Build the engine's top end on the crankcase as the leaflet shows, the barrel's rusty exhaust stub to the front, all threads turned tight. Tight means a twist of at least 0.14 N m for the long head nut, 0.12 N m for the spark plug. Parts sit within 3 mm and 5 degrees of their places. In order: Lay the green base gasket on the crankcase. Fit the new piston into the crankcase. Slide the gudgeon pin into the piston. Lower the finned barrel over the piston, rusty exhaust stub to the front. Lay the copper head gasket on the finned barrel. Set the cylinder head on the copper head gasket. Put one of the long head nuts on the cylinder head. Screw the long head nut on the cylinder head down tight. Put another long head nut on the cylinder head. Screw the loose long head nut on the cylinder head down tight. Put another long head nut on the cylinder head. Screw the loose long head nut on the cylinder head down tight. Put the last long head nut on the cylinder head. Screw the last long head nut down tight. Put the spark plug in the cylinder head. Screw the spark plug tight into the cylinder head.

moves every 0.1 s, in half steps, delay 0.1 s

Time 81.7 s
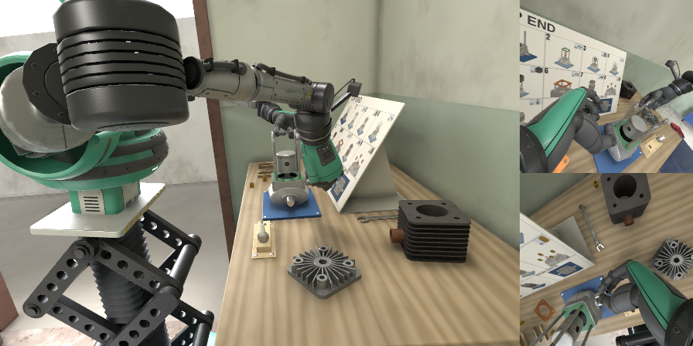C518 R526557413483548586542582462003t515538624i524554625m506557625r490543556l478542551e472500315 L520547475485547413401500517013t517473606i517433608m506456574r490460566l478461559e427504547

R470502511529520519500t500503499i500499500m500497499r500499501
R468504512529520519500t500505499m500496499r500499502l501499501
R468504512529520519500
R468504512529522519500m500496498
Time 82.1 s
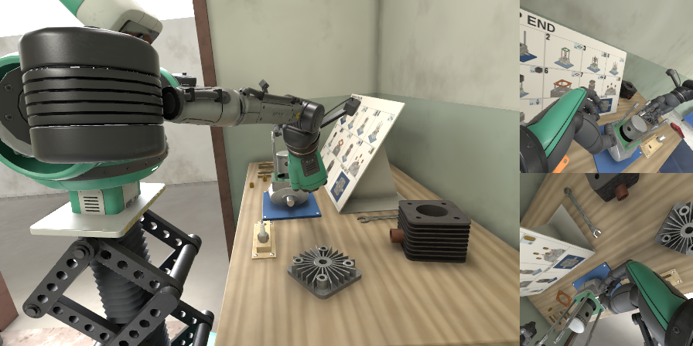C518 R520557416492527596526594476003t515537624i524554625m506557625r490542558l479541552e467506310 L520547475485547413401500517013t517473606i517433608m506456574r490460566l478461559e427504547

R469504514530522518500t500503499m500497498l500500501
R471504515529520519500t500502499r500500501e480516481
R476504518526518517500m500498499l500500502
R481502529516510510500i499500500r500499502
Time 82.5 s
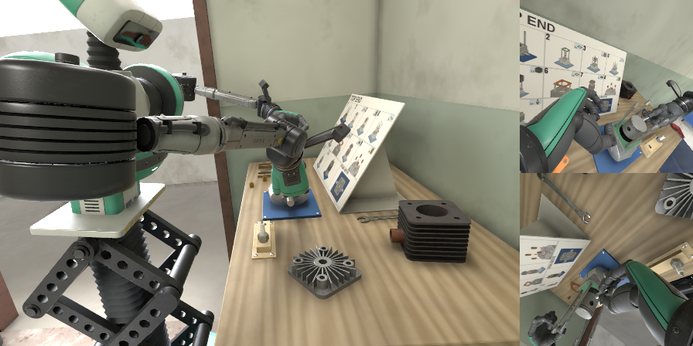C518 R515557420505507600510599493003t515537624i524554625m506556625r490542559l478541553e463509306 L520547475485547413401500517013t517473606i517433608m506456574r490460566l478461559e427504547

R486502538i499499500
R493500527t500504499m500497499
R497498511500500500500
R500498500i500498499r500501499
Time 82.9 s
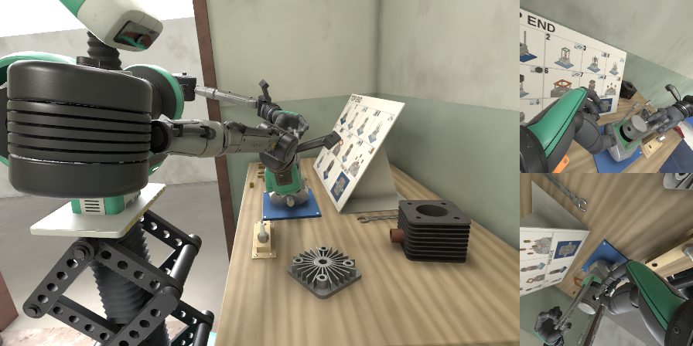C518 R513557425506505600509600495004t515537624i524555626m506557625r490541560l478541555e466509308 L520547475485547413401500517013t517473606i517433608m506456574r490460566l478461559e427504547

hold
Rt500503499i500499499m500498499
hold
Rr500500501
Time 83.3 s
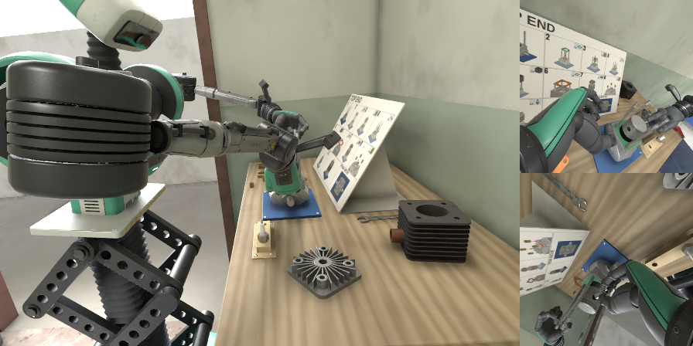C518 R513557425506504600509600495004t515537624i524555625m506557625r490542560l478541554e466509308 L520547475485547413401500517013t517473606i517433608m506456574r490460566l478461559e427504547

Rt500504499i499498500m500497499
Rt500506498i499497499m500496498r500500499l501500499
R499500504r500500498l500500498
R499500511
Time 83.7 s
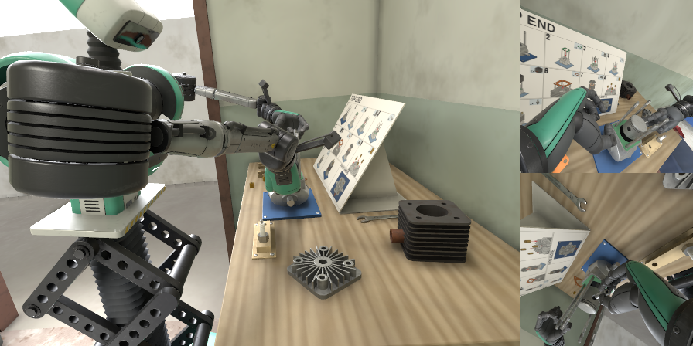C518 R513557425506504600509600495003t515537624i524554625m506556625r490542559l479541554e466509309 L520547475485547413401500517013t517473606i517433608m506456574r490460566l478461559e427504547

R500500513t500505499
R501498510r499501499
R500498508t500506498
R498498509
